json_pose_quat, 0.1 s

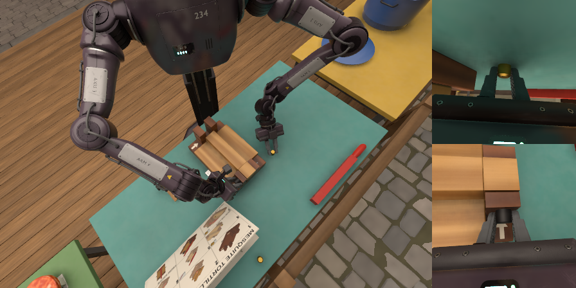R 494 36 77, -14 60 -79, 85 48 21, 25. L 385 239 18, 71 4 -71, -6 100 0, 21. Base. Camera 663 -23 880, -40 2 -91, 23 97 -8
{"right": {"position": [0.494, 0.036, 0.077], "rotation": [0.219, -0.450, -0.831, -0.243], "gripper": 0.025}, "left": {"position": [0.385, 0.239, 0.018], "rotation": [0.382, -0.028, 0.924, 0.010], "gripper": 0.021}, "base": [0.000, 0.000, 0.000]}

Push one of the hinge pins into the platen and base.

{"right": {"position": [0.493, 0.038, 0.077], "rotation": [0.220, -0.450, -0.831, -0.244], "gripper": 0.000}, "left": {"position": [0.386, 0.239, 0.020], "rotation": [0.383, -0.028, 0.923, 0.009], "gripper": 0.000}}
